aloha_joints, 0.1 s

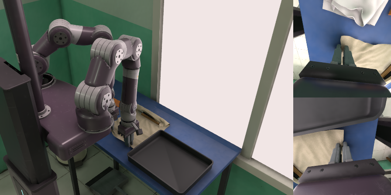R joints -18 40 54 97 0 -11 -73, 288 -117 13, 0 0 -100, -100 -1 0, 10. L joints -34 46 43 97 3 -6 -58, 295 30 13, 1 0 -100, 100 2 1, 12. Torso joints 809. Base. Camera -444 -913 1041, 60 56 -58, 69 -72 1
[-0.600, 0.808, 0.747, 1.688, 0.055, -0.109, -1.010, 0.12, -0.306, 0.691, 0.947, 1.698, 0.000, -0.190, -1.272, 0.11, 0.809, 0.000, 0.000, 0.000]

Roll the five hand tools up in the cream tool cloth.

[-0.593, 0.816, 0.740, 1.678, 0.055, -0.100, -1.017, 0.09, -0.302, 0.698, 0.941, 1.687, -0.002, -0.181, -1.274, 0.08, 0.808, 0.000, 0.000, 0.000]
